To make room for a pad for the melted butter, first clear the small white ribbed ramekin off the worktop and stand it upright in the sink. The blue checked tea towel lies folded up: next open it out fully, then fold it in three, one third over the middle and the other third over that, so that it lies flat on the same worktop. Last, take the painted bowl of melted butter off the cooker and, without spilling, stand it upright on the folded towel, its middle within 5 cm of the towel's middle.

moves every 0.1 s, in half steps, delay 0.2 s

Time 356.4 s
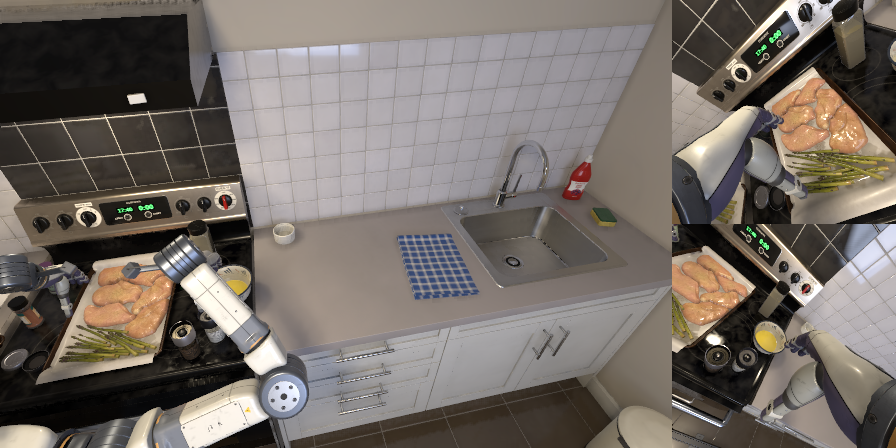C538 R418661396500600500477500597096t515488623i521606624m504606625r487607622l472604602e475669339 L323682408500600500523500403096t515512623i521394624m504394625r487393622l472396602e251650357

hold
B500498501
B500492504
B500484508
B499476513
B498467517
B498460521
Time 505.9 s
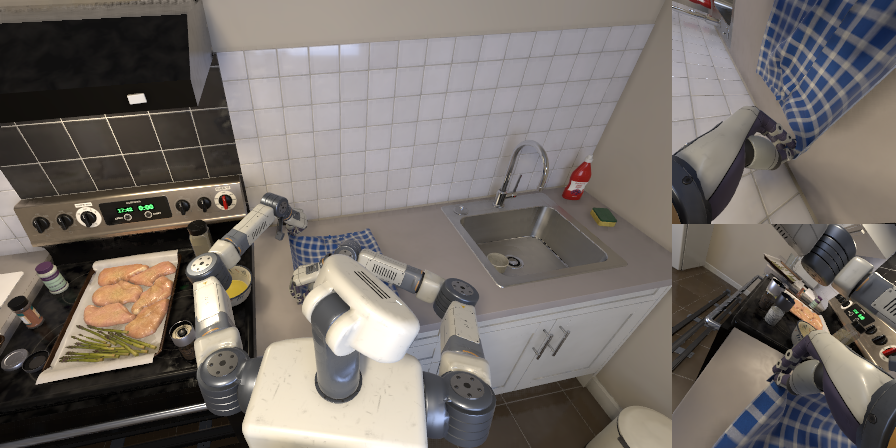C538 R475713430475597495404474491000t514539625i524550626m506552626r490543556l478542551e587687406 L460714514465583544407475474000t515460625i525448626m506448626r490457556l478458551e421672418

B519440500
B519442500
B518449500
B514458500
B510469500
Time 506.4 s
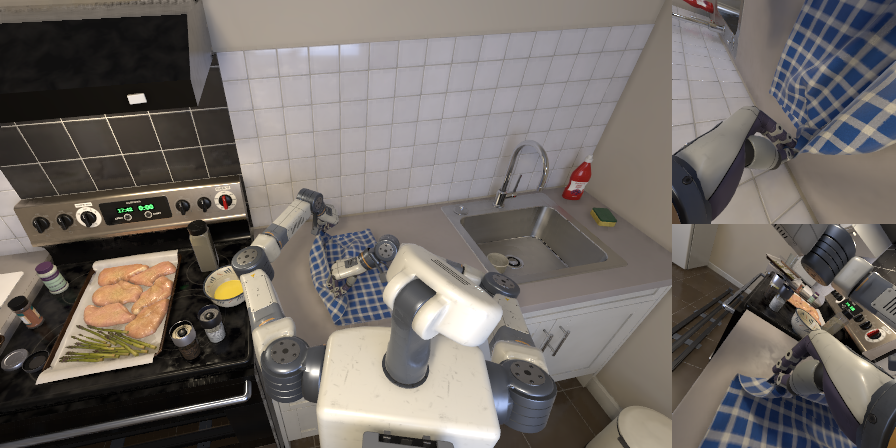C538 R507713437474596495404474492000t514539625i524550626m506552626r490543556l478542551e618687412 L492713520465582544407474474000t515460625i525448626m506448626r490457556l478458551e451672425

B506483500
hold
hold
hold
hold
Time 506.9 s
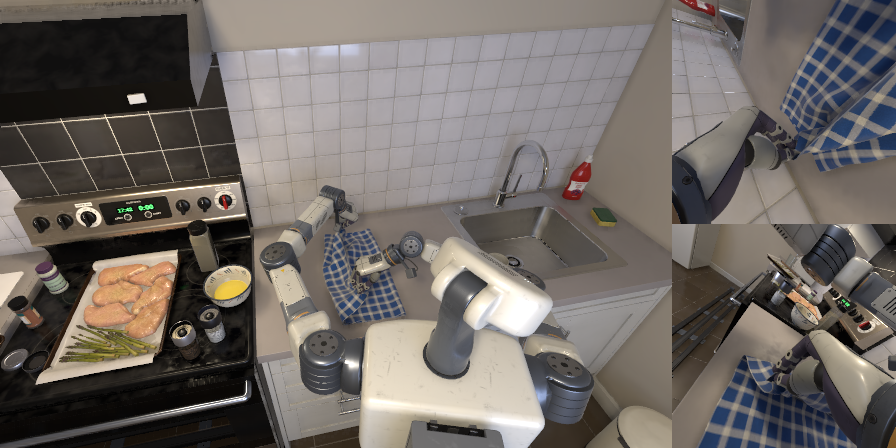C538 R518713439474596495404473492000t514539625i524550626m506552626r490543556l478542551e627687414 L503713523465582544407474474000t515460625i525448626m506448626r490457556l478458551e460672426

hold
hold
hold
hold
hold
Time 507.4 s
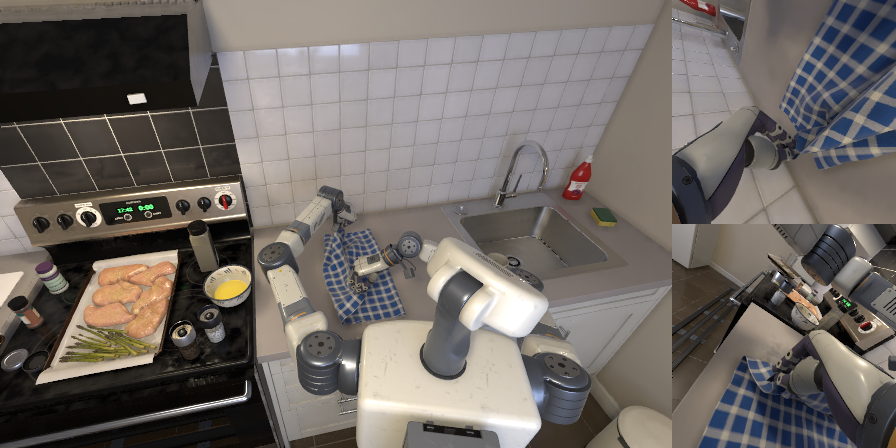C538 R518713439474596495404474492000t514539625i524550626m506552626r490543556l478542551e626687414 L503714523465583544407474474000t515460625i525448626m506448626r490457556l478458551e460672426

hold
hold
R515510502498500511500 L518510504501502510500
R530520504496500521500 L537520509503502523500
R545532507494500529500 L555530510504504533500
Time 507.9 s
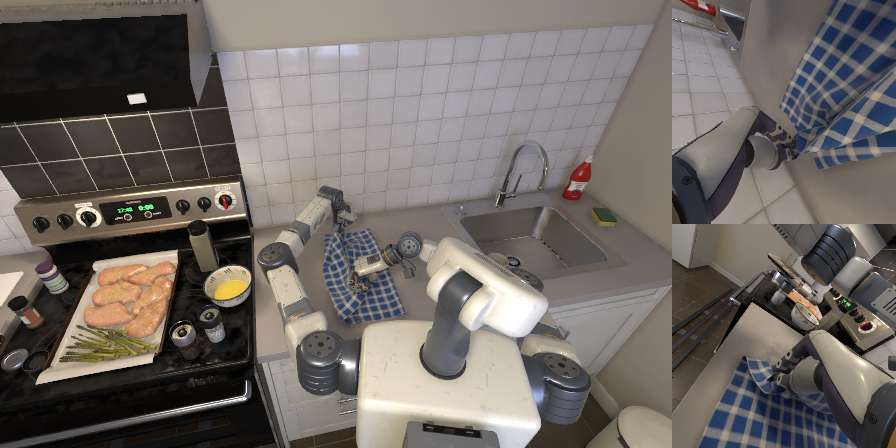C538 R518713439474596495404473491000t514539625i524550626m506552626r490543556l478542551e627688413 L503714523465582544407474474000t515460625i525448626m506448626r490457556l478458551e461672427

R550536507493500531500 L560534513504504535500
R545542504494500525500 L551540512504504528500
R534544502497500517500 L539542512503504518500
R523540500 L524540510502502508500
R517536499 L516536508
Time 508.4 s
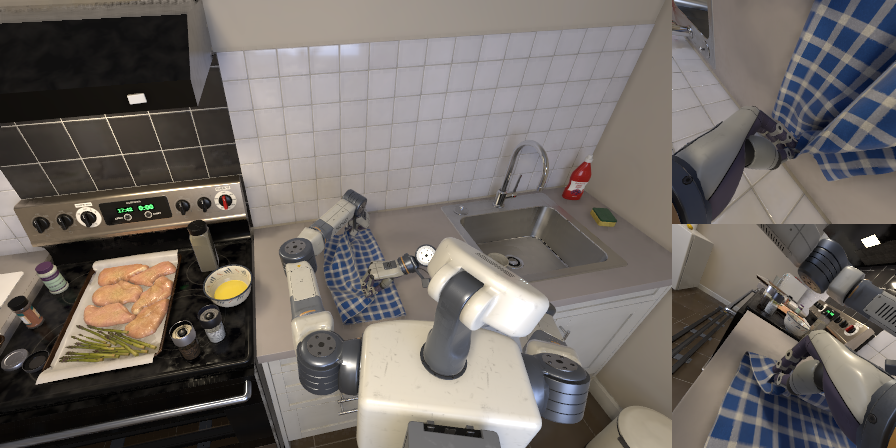C538 R527721441453588491412452493000t514539625i524550626m506552626r490543556l478542551e637705403 L515722526447570547415452476000t515460625i525448626m506448626r490457556l478458551e477673432

R509522496 L509522505500500500500
hold
hold
hold
R510502499t503518494i498492497m500492496l500500501 L505502503504502500500t501483494i497509497m500508496r500500501l500500501
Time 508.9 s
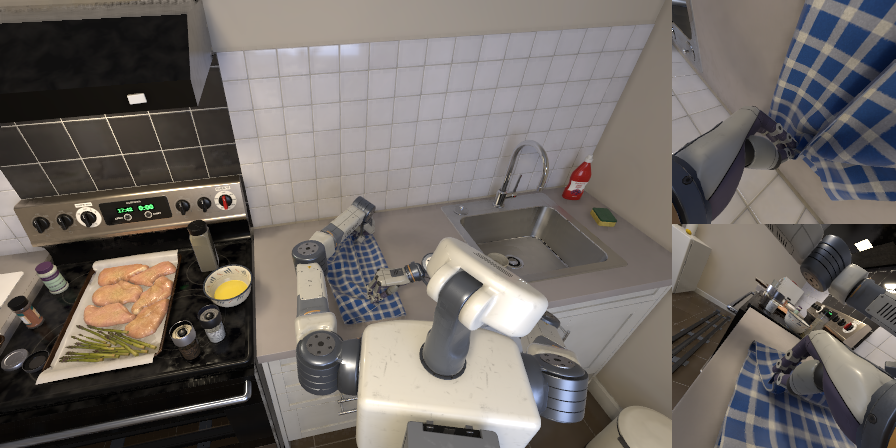C538 R530727441451587491414450494000t514539625i524550626m506552626r490543556l478542551e638708400 L518728527445569548417450476000t515460625i525448626m506448626r490457556l478458551e482675432

R520504503t504530487i496487494m499487493r500499501 L516504505506504501500t503472487i495515494m499513493l501500501
R527506502t506541477i494481490m498481488e519496493 L523506505508506502500t505460477i493521490m498519488
R528504501t506541478i494482491m498481489e519496493 L523504505508506502500
R521504501t504528486i497491495m499490493r500500502l500500501e515496495 L517504503508506502500t503473486i496512494m498509493r500501502l500500501
R514502499t502502497i500511501m500507498r500500502l501498505 L510502504t501499497i499494500m500491499r500502504l501502503
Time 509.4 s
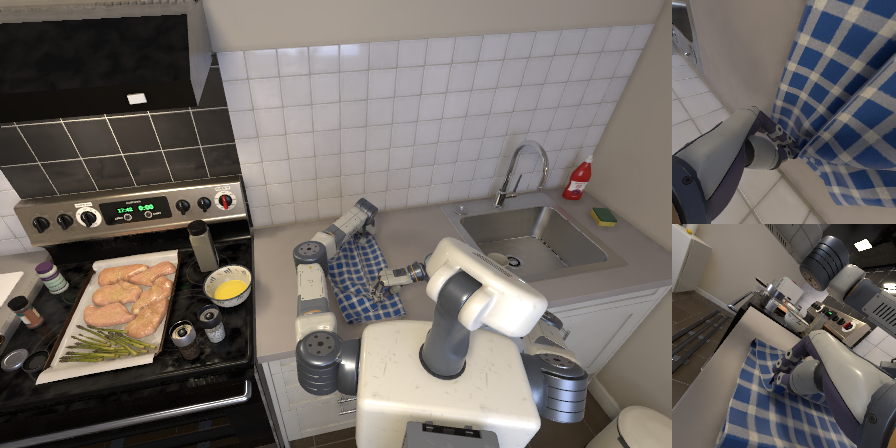C538 R534728442451587491413450494000t514540625i523549625m506552626r490542557l478542551e641708399 L521728528445566552417450476000t516459625i525448626m507449625r490457557l478458552e483676432

R516498493t501483500i501519501m500518500r500499505l501498507 L509500512503502499500t499518500i500482500m500480500r500502507l500501505
R523494486t501479500i501521500m500520501l500499504 L515496521t499522500i500480500m501479500l500501503
R528492484500500500500t500479501i500516499m500516501l500500502 L523494524t498522501i499483499r500501504
R530492486t500491500i499507499m500506500r500500502l500500502 L523492524t500509500i499493499m500494500r500500502l500500502
R529488487t500498500r500500502l501499502 L521486522t500502500i499499499r500500502
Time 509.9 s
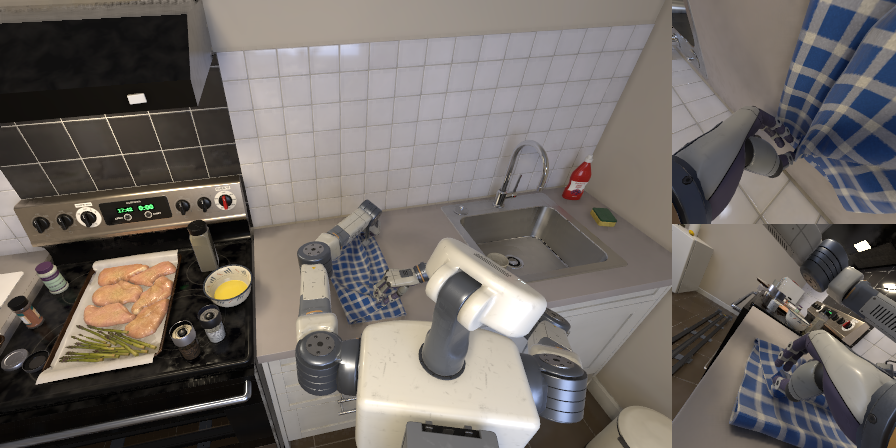C538 R540728440451587491413451493029t515525624i524569626m506570625r490541562l478540557e646707396 L525728531446564555417450476029t515474624i525431626m506430625r490460564l478460556e489676433

R525480490t500501500m500499500r500500502l501500501 L521478520m500501501
R520458498m500499500r500500502l501500501 L518456509i500501500l500500501
R516436508 L515436495
R525426517500508500500r500499501e523458509 L504422474499494495500e446460504
R537432520499516497500r500499501 L490422454498488487500l501501501e412460502
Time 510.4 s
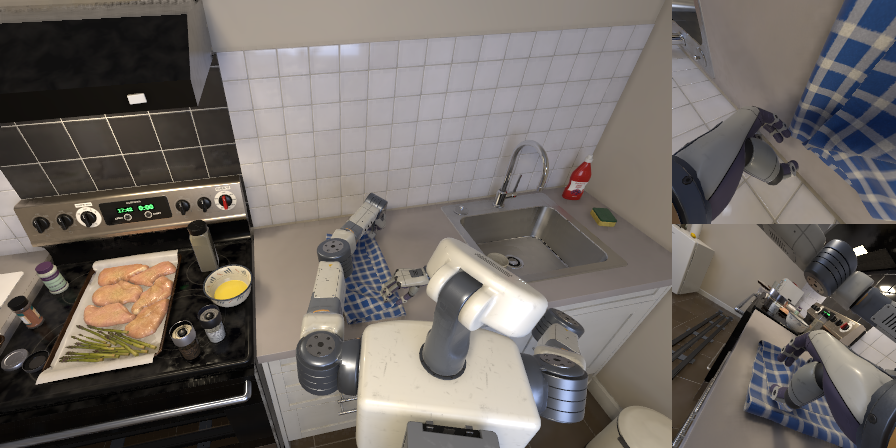C538 R546721438451587491413450493037t515521624i523573625m506573625r490541565l479539559e651704395 L530722535446564555417450476037t515479624i524427625m506428626r490460566l478460558e499672433

R555450522499526495500 L473436429496480476500
R566468522499534495500 L460450412495474469500
R574480522499538495500 L452458403493470465500l500500501
R574482524499538495500 L453460401493470465500
R574484524499538495500e528482473 L453462401493470465500e386496456
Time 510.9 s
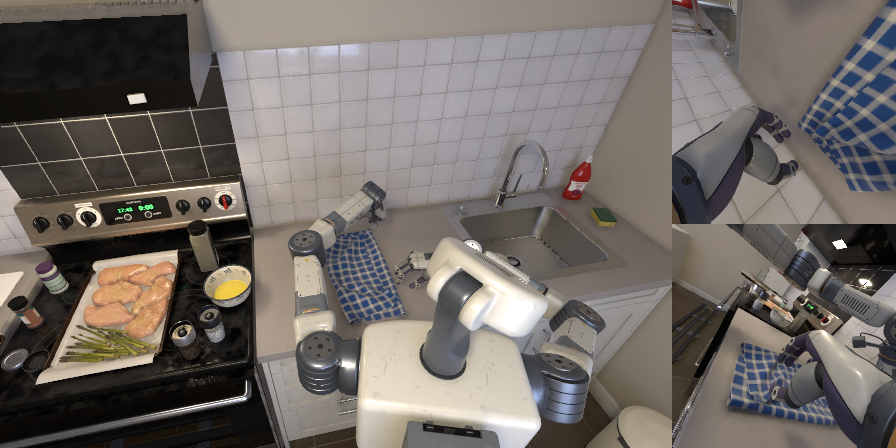C538 R559708444453588500412453511037t515521624i523573625m506573625r490540566l479539560e663694389 L526705519451574546413464465037t515479624i524428625m506428626r490460566l479461559e470666430

R573484523499538495500e548464456 L452464403493470465500
R573484523499538495500 L449462403493470465500
R576482525499538495500 L448462400492470467500
R573484523497538493500 L451462400492470467500
R574482524498540492500 L451462400493470465500
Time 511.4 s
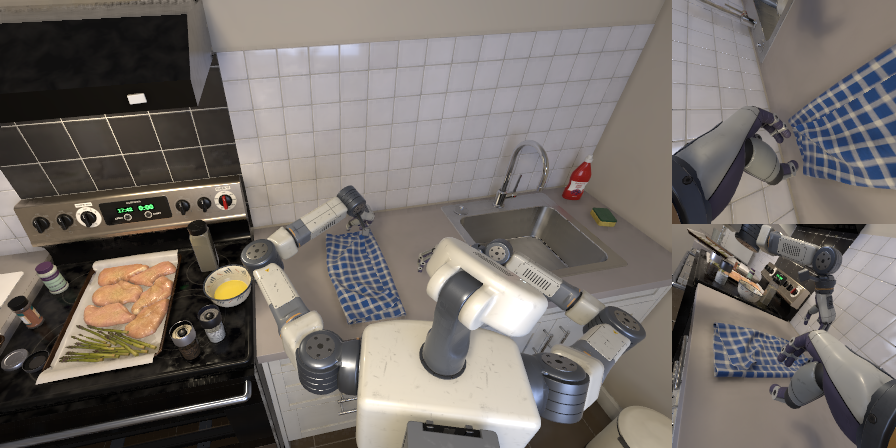C538 R578704450460590514419458540037t515521624i523573625m506573625r490540566l479539560e675686378 L514696494465588532418488444037t515479624i524428625m506428626r490460566l478461560e444666417

R573482523500538493500 L450464401493470465500
R571482522500538493500 L450464401493470465500
R571484525499538495500 L450462401491470464500
R571484525499538495500 L451462400490470466500
R567484525499536495500 L454466406491472469500
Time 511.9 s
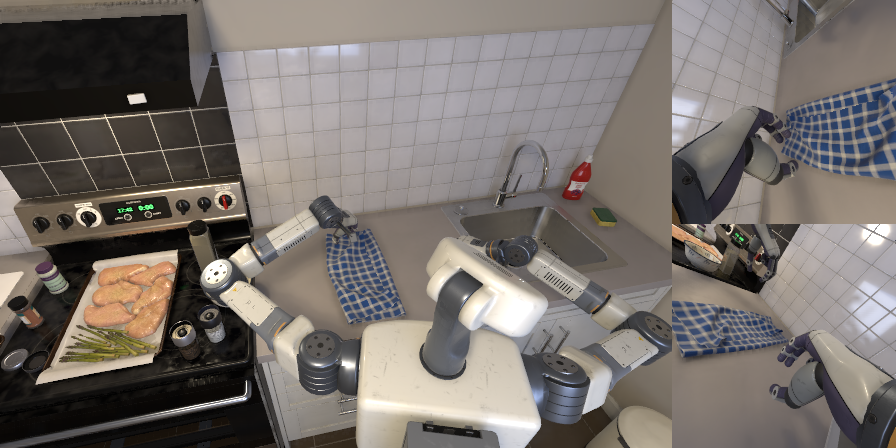C538 R596700457471593525435462566037t515521624i523573625m506573625r490540566l479539560e681679369 L503687469486597522434507425037t515479624i524428625m506428626r490460566l478461560e424666398

R560484520499532495500 L458470416494476471500
R546488517499524495500 L469478436495482478500
R532492513500518496500 L478486456495486485500
R516498508 L489494479498492492500
L497498493
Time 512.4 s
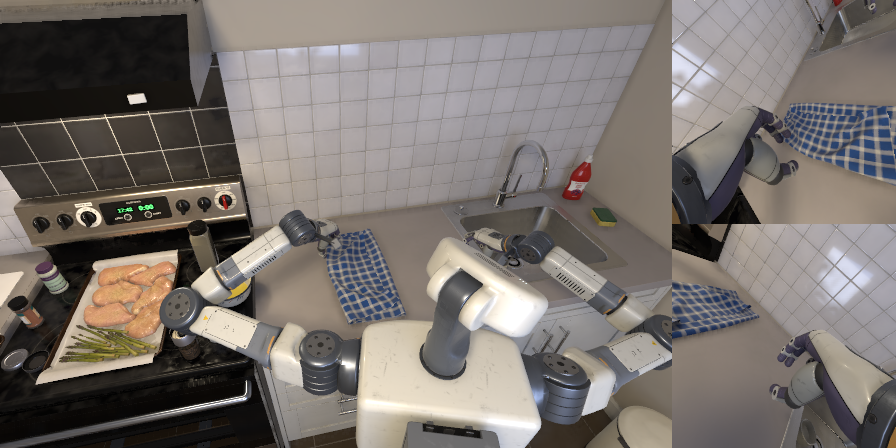C538 R611696462482594530453465581037t515521624i523573625m506573625r490540566l479539560e683676366 L493679448506599516453517413037t515479624i524428625m506428626r490460566l478461560e413664376

hold
hold
hold
hold
hold
R498500499
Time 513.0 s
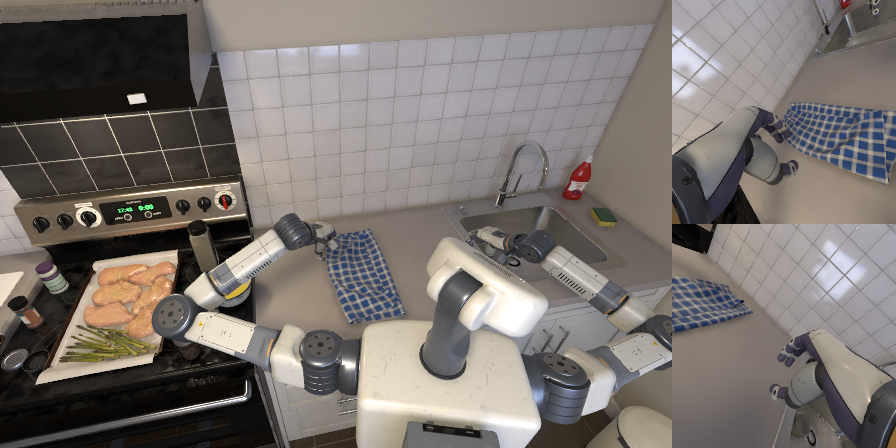C538 R613696463484594530455466583037t515521624i523573625m506573625r490540566l479539560e683676366 L493678447508598516456518412037t515479624i524428625m506428626r490460566l478461560e412663375

hold
hold
hold
R484504495497500498500t500505500i500496500m500495500e495496511 L503508518497502501500t500496500i500505500m500506500
R464510490495500497500e492496521 L508518537496504502500
R439516484491498495500i500496500m500495500 L514532562495506504500t500496500e519506554
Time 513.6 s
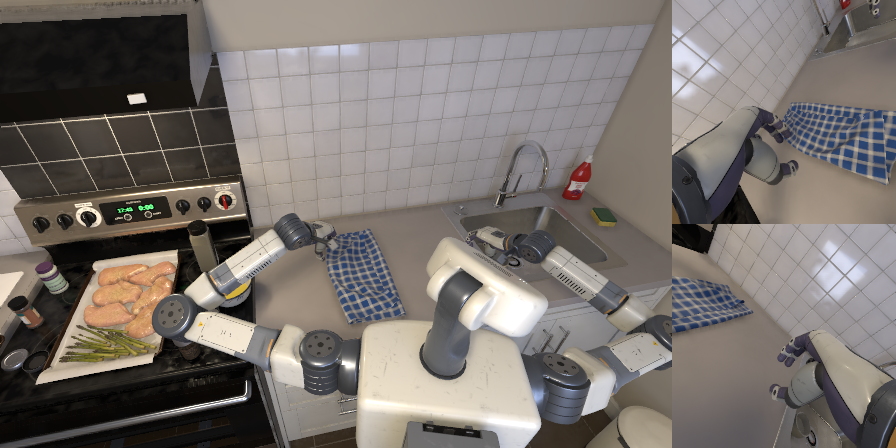C538 R613696463484594530455466583037t515521624i523573625m506573625r490540566l479539560e683676366 L493678447508598516456518412037t515479624i524428625m506428626r490460566l478461560e413663376

R424522479489498495500t500499500i500501500m500499500 L516540580494508506500t500496500i500503500e528508566
R412524475487496494500t501509498i500496499m500496499r500500499l500500499 L519544591491508506500t500493498i499504499m500504498r500500499l501500499e537510577
R407526471488496493500t500502500i500497500m500499500r500500501l500499500 L522548595491508506500t500498500i500501500m500500499r500500501l501500500
R407524471488496493500t501511497i500495499m500495498r500500499l500500499 L522548598491508506500t501493498i499504499m500504498r500500499l500500499
R404526469486498492500t499497501i500500501m500501501r500500501l500500501 L521548600493508507500t500503501i500498501m500498501r500500501l500501500
